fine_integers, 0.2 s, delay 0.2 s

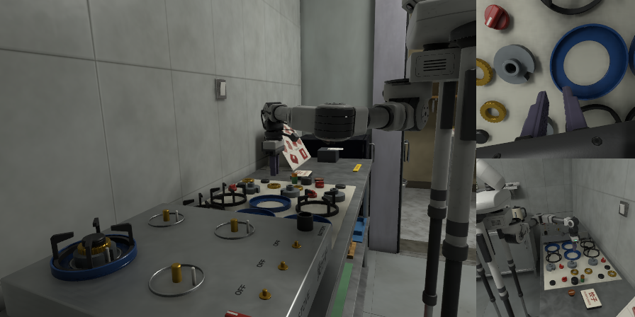R 666 52 118, 1 1 -100, 0 100 1, 21. Base. Camera 306 1103 372, 43 -89 -18, -90 -43 -5
66553,5206,11796,3,31315,89,2061,0,0,0

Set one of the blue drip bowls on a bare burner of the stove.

66433,4660,9186,4,31311,93,2061,-16,4,0
